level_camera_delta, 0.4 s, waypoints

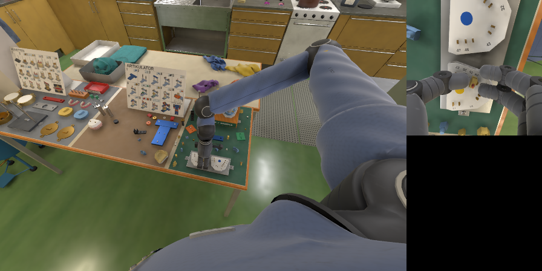R 4 785 436, -2 100 -1, -16 -2 -99, 13, tips 0 -19 159, 15 17 160, -15 17 160. Base. Head -20 52. Camera 817, 0 79 61, 100 0 0

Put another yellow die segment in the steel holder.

R484474505499487497512t500494500i500506500m500506500 B500500500
